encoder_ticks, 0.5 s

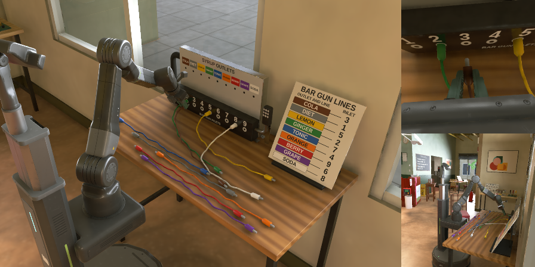R joints -25 37 86 -22 31 40, 657 158 78, 50 1 -87, 2 -100 0, 16. Torso joints 334. Base. Camera -513 -1095 1061, 59 58 -56, 70 -72 0
1769,2466,3029,1793,2404,2503,16,334,0,0,2048

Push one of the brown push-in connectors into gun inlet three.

1773,2499,3009,1774,2391,2528,0,334,0,0,2048
